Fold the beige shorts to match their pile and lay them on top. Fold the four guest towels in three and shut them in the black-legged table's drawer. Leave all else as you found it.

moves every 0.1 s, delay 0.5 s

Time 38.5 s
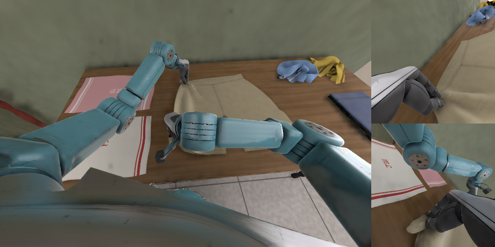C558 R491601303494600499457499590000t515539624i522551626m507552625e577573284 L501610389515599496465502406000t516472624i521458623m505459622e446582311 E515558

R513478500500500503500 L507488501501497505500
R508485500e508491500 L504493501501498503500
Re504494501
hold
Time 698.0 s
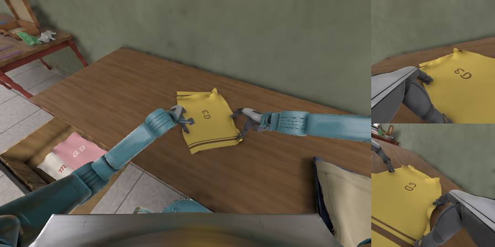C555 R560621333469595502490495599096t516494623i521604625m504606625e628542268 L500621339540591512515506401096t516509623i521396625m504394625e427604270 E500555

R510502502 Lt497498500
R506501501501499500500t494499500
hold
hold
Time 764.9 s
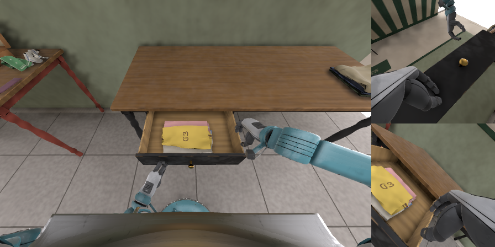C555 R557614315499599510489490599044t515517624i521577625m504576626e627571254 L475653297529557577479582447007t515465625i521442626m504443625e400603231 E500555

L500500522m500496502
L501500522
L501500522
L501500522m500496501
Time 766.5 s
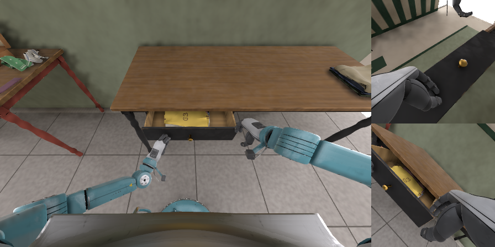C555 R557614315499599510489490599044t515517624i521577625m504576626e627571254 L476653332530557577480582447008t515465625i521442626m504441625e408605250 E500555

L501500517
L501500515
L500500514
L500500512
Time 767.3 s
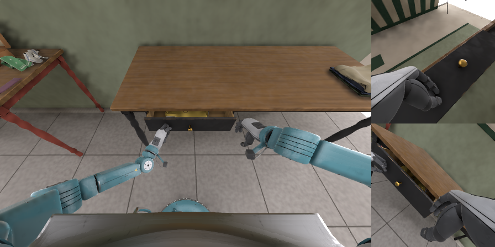C555 R557614315499599510489490599044t515517624i521577625m504576626e627571254 L476653347530557577480582447008t515465625i521442626m504442625e413604259 E500555

L500501502
hold
Lm499498500
hold
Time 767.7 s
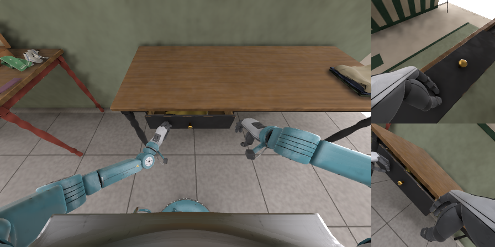C555 R557614315499599510489490599044t515517624i521577625m504576626e627571254 L476653351530557577480582447008t515465625i521442626m505442626e414604261 E500555

L500500501
L500500503
L500500505m500499501
L500500505
L499500505
L500500505
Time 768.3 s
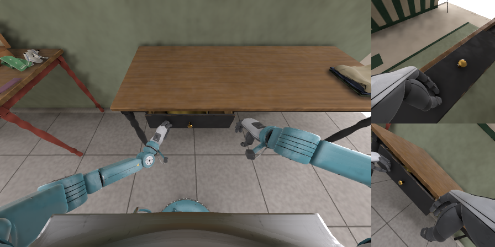C555 R557614315499599510489490599044t515517624i521577625m504576626e627571254 L476653351530557577479582447008t515465625i521442626m504441625e415604262 E500555

L500500506
L500501505
L500501505m499498500
L500501505
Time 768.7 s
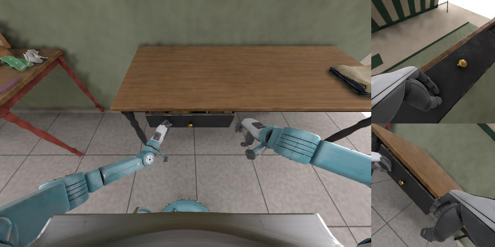C555 R557614315499599510489490599044t515517624i521577625m504576626e627571254 L476653353530557577480582447008t515465625i521442626m504441626e416604263 E500555

L500500505
L500500505
L500500505m500499501
L500500505
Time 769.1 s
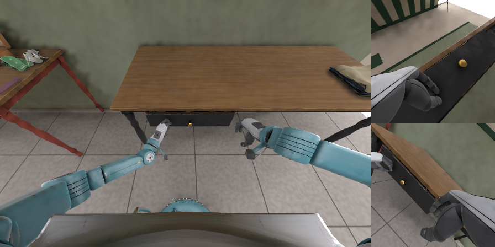C555 R557614315499599510489490599044t515517624i521577625m504576626e627571254 L476653355530557577479582447008t515465625i521442626m504441625e417603264 E500555

L500500505
L500500505
L500500505
L500500505500499501500
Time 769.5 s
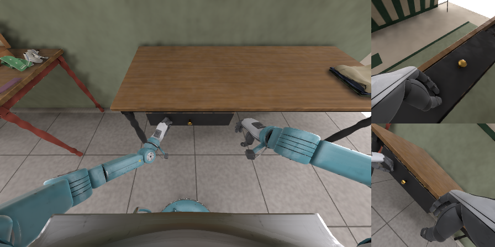C555 R557614315499599510489490599044t515517624i521577625m504576626e627571254 L476653357530557577479582447008t515465625i521442626m504442625e418603266 E500555

L500500505
L500500506
L500500506
L500501505m500498501
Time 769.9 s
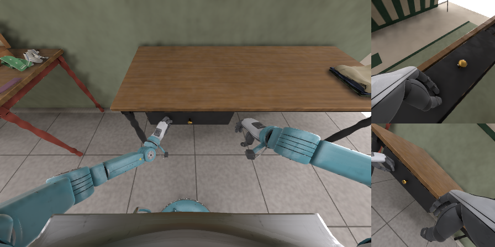C555 R557614315499599510489490599044t515517624i521577625m504576626e627571254 L476653359530557577479582447008t515465625i521442626m504442625e418603267 E500555

L500501504
L500500505
L500500505m500498500
L500500500
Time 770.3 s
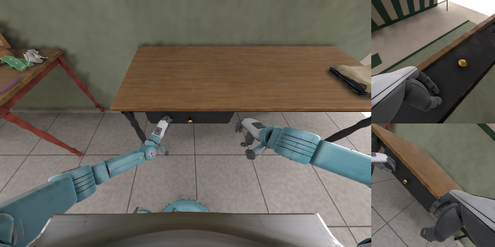C555 R557614315499599510489490599044t515517624i521577625m504576626e627571254 L476653361528557577479582447008t515465625i521442626m504442625e420602268 E500555

Lm500496501
hold
Lm500497502
hold
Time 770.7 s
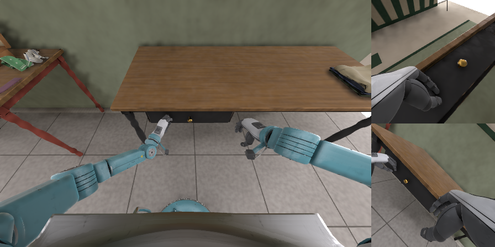C555 R557614315499599510489490599044t515517624i521577625m504576626e627571254 L476653362528557577479582447007t515465625i521442626m504444625e421602269 E500555

Lm500497501
Rt500499500i500501500m500501500 Li500499500m500496501
Rt500493500i500506500m500507500 L500501497499501500500t500506500i500494500m500490501
Rt500488500i500512500m500512500 L500501490499501499500t500511500i500488500m500484500
Rt500484500i500516500m500516500 L500501481t500516500i500484500m500482499
Rt500482500i500517500m500517500 L499500472t500518500i500482500m500482499
Rt500482498i500517499m500518499 L497497465498499501500t500519500i500482500m500485500
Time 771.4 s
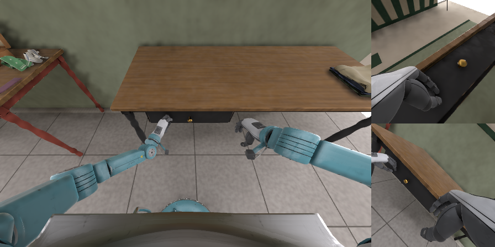C555 R557614315499599510489490599044t515517624i521577625m504576626e627571254 L476653362528557577479582447008t515465625i521442626m504442625e420602269 E500555

Rt500487498m500513499 L494493459495498501500t500519500i500482500m500486500
Ri500506499 L489488456492496502500t500518500i500482500m500485500
L484482456489494503500t500518499i500484500m500484500
L480476458487493504500t500515498i500489499m500485500e464487464
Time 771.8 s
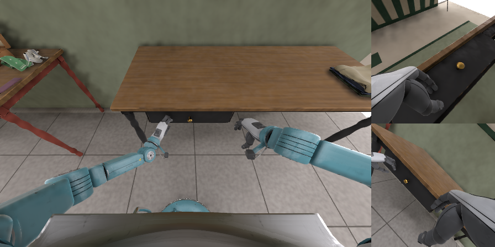C555 R557614315499599510489490599078t515501625i521594626m504593626e627571254 L476653354529558576480582446041t515480625i521426626m504422625e416603264 E500555

L477473460486494504500i500492498m500491500e463480475
L478477467488495504500
L480484477492496503500
L482487484494497502500
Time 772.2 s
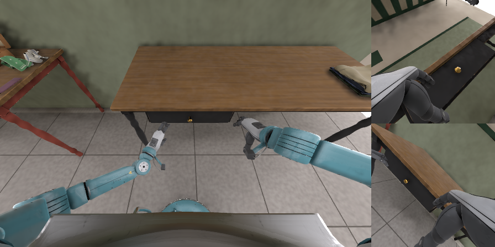C555 R557614315499599510489490599096t515488623i521606624m504606625e627571254 L471649336523567571481574436086t515503625i521402626m504403626e403603247 E500555

L482488486495498502500
L487491490497498501500
hold
hold
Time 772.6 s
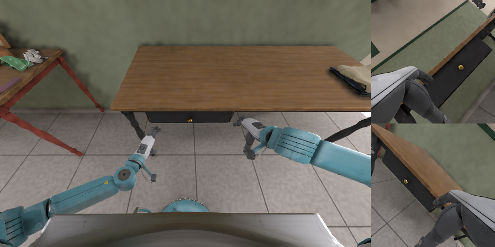C555 R557614315499599510489490599096t515488623i521606624m504606625e627571254 L462640322514579560483561423096t515512623i521394624m504394626e390595239 E500555

L500500500500500500500
L500500500
hold
hold
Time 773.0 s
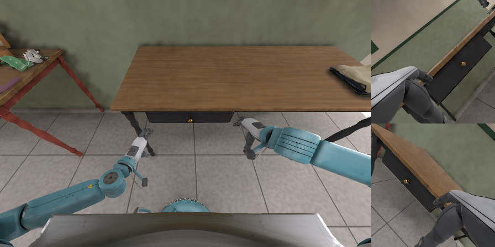C555 R557614315499599510489490599096t515488623i521606624m504606625e627571254 L457636317512582556484557420096t515512623i521394624m504394626e385590237 E500555

hold
hold
hold
hold
